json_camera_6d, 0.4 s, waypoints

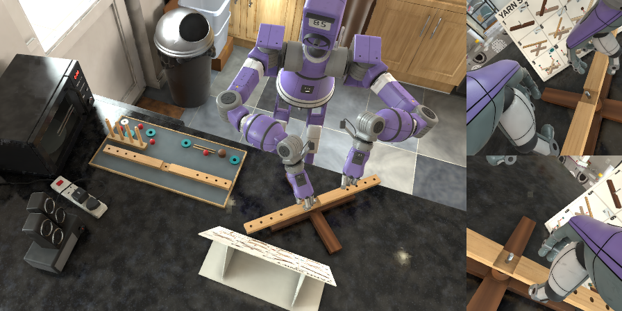R 252 154 1385, 7 55 83, 34 77 -54, 46, tips 15 17 124, 23 78 126, 6 78 125, -10 40 66. L 389 84 1343, -1 57 82, 35 -77 54, 28, tips 16 -17 107, 16 -77 107, 6 -43 74, -10 -41 66. Base. Camera 1345, 1 -57 -82
{"right": {"position": [0.252, 0.154, 1.385], "rotation": [0.939, -0.319, 0.126, 0.335, 0.775, -0.536], "gripper": 0.046, "thumb": [0.015, 0.017, 0.124], "index": [0.023, 0.078, 0.126], "middle": [0.006, 0.078, 0.125], "ring": [-0.010, 0.040, 0.066]}, "left": {"position": [0.389, 0.084, 1.343], "rotation": [-0.938, -0.291, 0.189, 0.347, -0.770, 0.535], "gripper": 0.028, "thumb": [0.016, -0.017, 0.107], "index": [0.016, -0.077, 0.107], "middle": [0.006, -0.043, 0.074], "ring": [-0.010, -0.041, 0.066]}, "base": [0.000, 0.000, 0.000]}

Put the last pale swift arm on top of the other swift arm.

{"right": {"position": [0.101, 0.114, 1.428], "rotation": [0.989, -0.146, 0.037, 0.142, 0.821, -0.553], "gripper": 0.048, "thumb": [0.015, 0.015, 0.124], "index": [0.023, 0.077, 0.126], "middle": [0.007, 0.079, 0.125], "ring": [-0.010, 0.040, 0.066]}, "left": {"position": [0.389, 0.084, 1.343], "rotation": [-0.938, -0.290, 0.190, 0.347, -0.770, 0.535], "gripper": 0.028, "thumb": [0.016, -0.017, 0.107], "index": [0.016, -0.077, 0.107], "middle": [0.006, -0.043, 0.074], "ring": [-0.010, -0.041, 0.066]}, "base": [0.000, 0.000, 0.000]}
